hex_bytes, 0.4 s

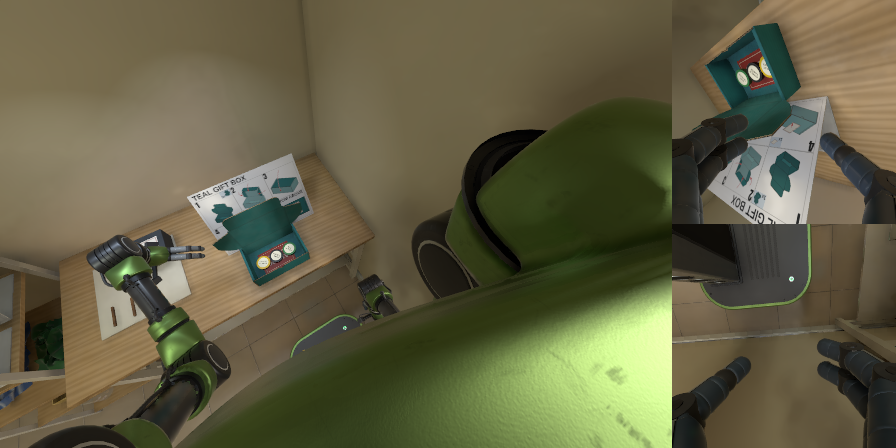R 158 1046 123, 0 100 0, -52 0 86, 60, tips 0 -39 145, 12 38 146, -12 38 146. L -480 756 279, 48 80 35, -86 50 3, 66, tips 0 42 146, 12 -40 146, -12 -41 146. Base. Camera 1810, 0 89 46, 100 0 0

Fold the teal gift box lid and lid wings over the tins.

8329C86D171A86463286480080080080080080080080080079177E82782477E73E89F8007CE7F9800831800800838800800800800
